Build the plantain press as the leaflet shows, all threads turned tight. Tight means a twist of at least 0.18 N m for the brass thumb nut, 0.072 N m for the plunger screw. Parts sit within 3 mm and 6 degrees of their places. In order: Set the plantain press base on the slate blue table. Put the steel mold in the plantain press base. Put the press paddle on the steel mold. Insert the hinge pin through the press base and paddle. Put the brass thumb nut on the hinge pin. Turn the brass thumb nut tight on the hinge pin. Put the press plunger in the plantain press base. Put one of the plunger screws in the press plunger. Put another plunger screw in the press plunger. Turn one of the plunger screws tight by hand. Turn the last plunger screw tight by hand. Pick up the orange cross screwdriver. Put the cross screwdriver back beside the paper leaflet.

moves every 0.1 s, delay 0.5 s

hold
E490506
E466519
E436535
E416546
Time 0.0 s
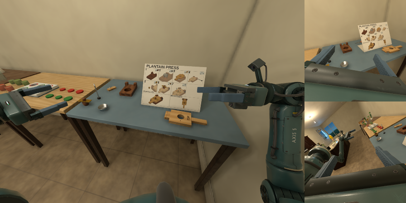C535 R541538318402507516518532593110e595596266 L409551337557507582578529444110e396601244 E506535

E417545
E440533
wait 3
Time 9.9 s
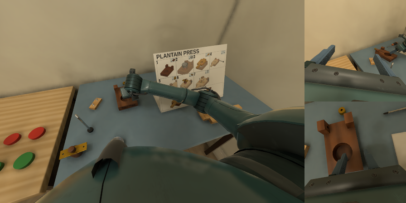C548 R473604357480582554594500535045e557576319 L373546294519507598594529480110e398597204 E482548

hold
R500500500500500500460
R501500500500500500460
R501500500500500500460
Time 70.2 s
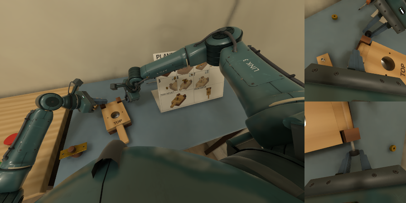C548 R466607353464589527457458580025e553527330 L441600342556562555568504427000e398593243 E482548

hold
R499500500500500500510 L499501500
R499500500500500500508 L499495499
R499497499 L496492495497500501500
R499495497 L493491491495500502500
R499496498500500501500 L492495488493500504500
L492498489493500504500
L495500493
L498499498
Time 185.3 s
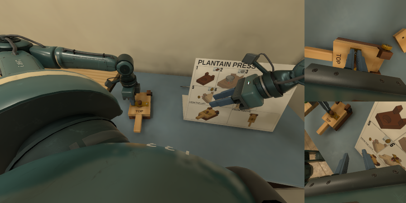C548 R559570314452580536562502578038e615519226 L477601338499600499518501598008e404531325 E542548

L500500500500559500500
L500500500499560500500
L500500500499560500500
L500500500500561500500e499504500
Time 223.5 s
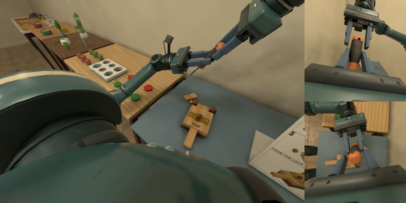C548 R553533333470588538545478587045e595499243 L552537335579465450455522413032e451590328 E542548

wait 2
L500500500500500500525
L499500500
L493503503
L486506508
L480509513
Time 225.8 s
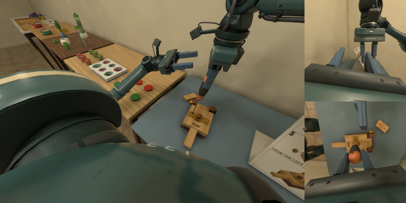C548 R549555321500600499542501591033e581498253 L542542341579465450455522413057e444590326 E542548

R500502500
R500505500501500500500
R501507500
R501506500501502500500
R500505500500511500500
R499505500500521500500
R499505500500527500500
R500505500500528500500
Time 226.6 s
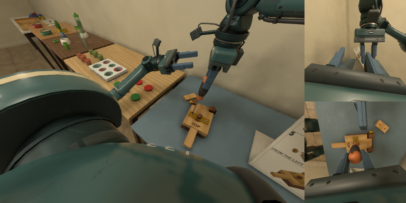C548 R549556321500600500542500591033e582499253 L542542341579465450455522413057e444590326 E542548

R500505500499528500500
R500505500499526500500
R500505500499517500500
hold
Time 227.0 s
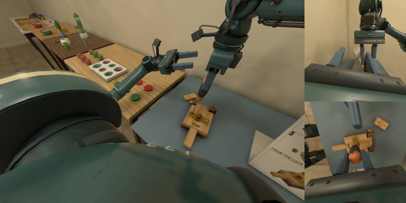C548 R550557321500600501559499580033e582497253 L542542341579465450455522413057e444590326 E542548

hold
hold
hold
R500505499500510500500
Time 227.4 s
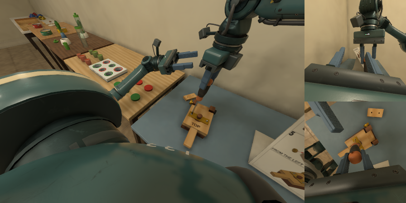C548 R550557321500600501585499553033e581496253 L542542341579465450455522413057e444590326 E542548

R499505499500520500500
R500505500499524500500
R499505500499524500500e493495500
R499504500499524500500e493494499
R499504500500522500500
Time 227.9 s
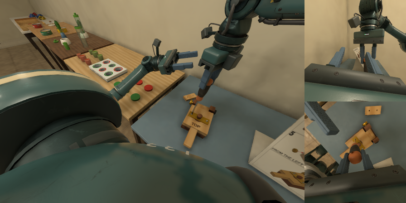C548 R550557321500600501586499551033e580496253 L542542341579465450455522413057e444590326 E542548

R499504500500515500500
hold
R500504500
hold
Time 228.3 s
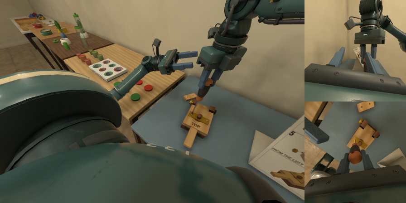C548 R550557321501600501598499518033e578493252 L542542341579465450455522413057e444590326 E542548

hold
R500504500499509500500 L500500500
R500504500499516500500
R499504500500513500500
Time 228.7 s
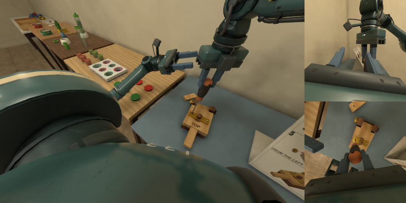C548 R550557321501600501600499501033e577492252 L542542341579465450455522413057e444590326 E542548

hold
hold
R500504500
hold
hold
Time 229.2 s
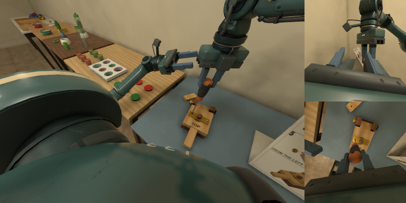C548 R550557321501600500599499490033e577492252 L542542341579465450455522413057e444590326 E542548

R500503500499497501500
R500502500499494501500
R500501500499493500500
R500499500500492500500
R500498500500493500500
R500496500500495500500
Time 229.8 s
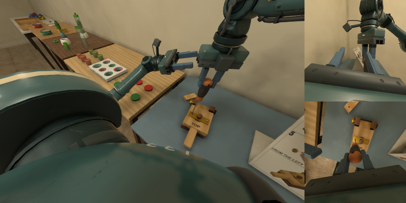C548 R550557321501600501599499486033e576491252 L542542341579465450455522413057e444590326 E542548

R499495500
R499495500500499500500
hold
hold
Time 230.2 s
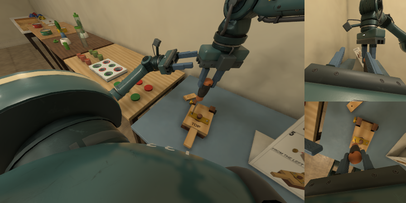C548 R550557321501600500600499496033e577492252 L542542341579465450455522413057e444590326 E542548

hold
hold
hold
hold
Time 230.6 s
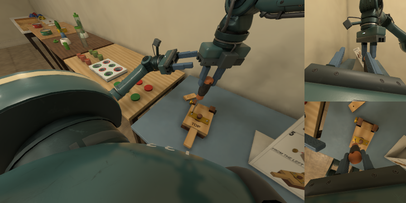C548 R549555321501600500600499499033e577492252 L542542341579465450455522413057e444590326 E542548

hold
R503491498499496500500
R506482496499491500500
R514473492500481500500
R520472487500471500500 L500500500
R525485484500466501500
R526504484499465501500e526504484
R522518486499470500500
R516523490500478500500
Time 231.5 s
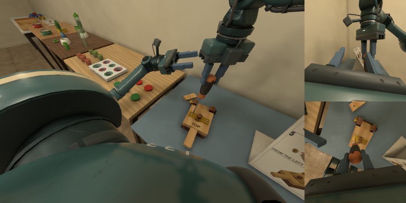C548 R551551320501600499600499509033e579491249 L542542341579465450455522413057e444590326 E542548

R509521494500487500500
R504516497500494500500
R500509499
hold
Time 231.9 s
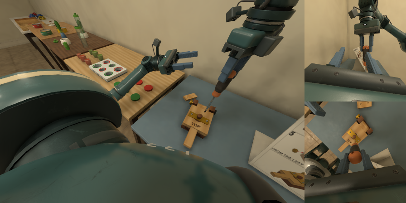C548 R560546314500600500587500549033e587491244 L542542341579465450455522413057e444590326 E542548

hold
hold
hold
hold
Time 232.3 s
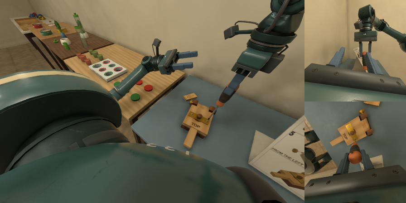C548 R565555311500600500574500568033e593495242 L542542341579465450455522413057e444590326 E542548

hold
R499502500
R498505500
R498506500500501499500
R499506500500502499500
R500504500500511500500
R500505500500522501500
R500505500500527501500
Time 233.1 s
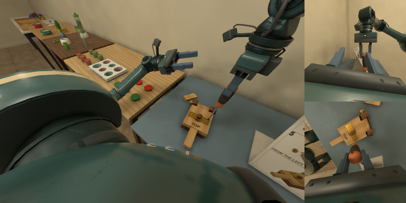C548 R564556311500600500574500567033e593495242 L542542341579465450455522413057e444590326 E542548

R500505500500528500500
R500505500500528500500
R500505500500527501500e494494499
R500505500500517501500
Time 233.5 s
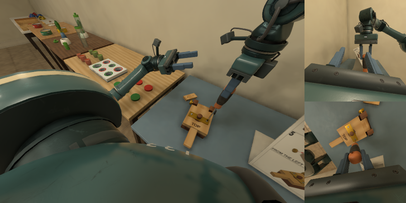C548 R564557311502600500578499562033e593495242 L542542341579465450455522413057e444590326 E542548

hold
hold
hold
hold
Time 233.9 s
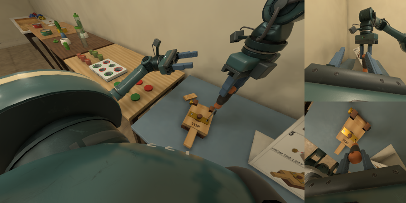C548 R564557311502600501596498527033e591492242 L542542341579465450455522413057e444590326 E542548

R499505500499510501500
R499505500499519501500
R499505499500524501500
R499505499500524501500
R499505500500524501500
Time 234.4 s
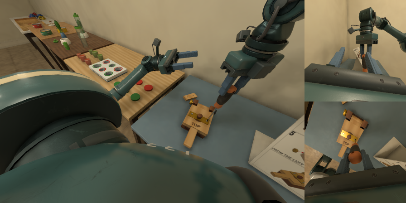C548 R564557311502600501599498512033e589491242 L542542341579465450455522413057e444590326 E542548

R499505500499523501500
R500505500500515501500
hold
hold
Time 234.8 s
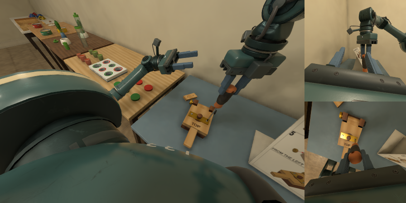C548 R564557311502600500600498491033e588489241 L542542341579465450455522413057e444590326 E542548

hold
hold
R499505500500510501500
R499505500500519501500
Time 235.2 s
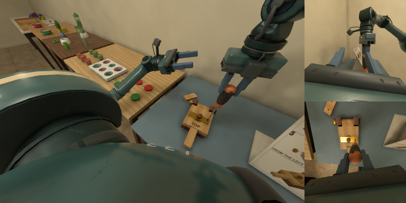C548 R564557311502600500592498461033e586487241 L542542341579465450455522413057e444590326 E542548

R499505501500523501500
R499504501500524501500e492494501
R500504500500525501500
R500504500500523501500
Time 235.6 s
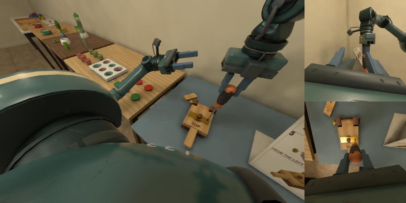C548 R564557311502600500592498460033e586487241 L542542341579465450455522413057e444590326 E542548

R499504500500515501500
hold
hold
hold
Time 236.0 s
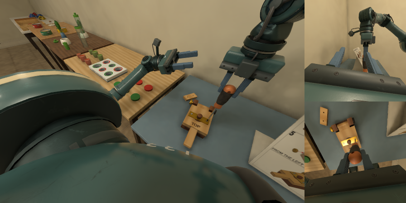C548 R564557311502600499573498432033e584486241 L542542341579465450455522413057e444590326 E542548

hold
R500503500500498501500
R500502500500496501500
R500501500500494500500
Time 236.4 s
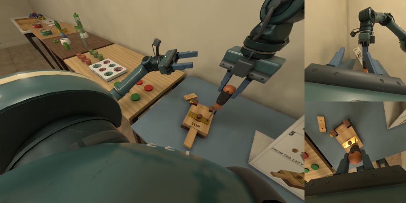C548 R564557311502600499561498420033e582484241 L542542341579465450455522413057e444590326 E542548

R500499500500493500500
R500497500500494500500
R500496500500496501500
R500496500
R500496500500499500500
hold
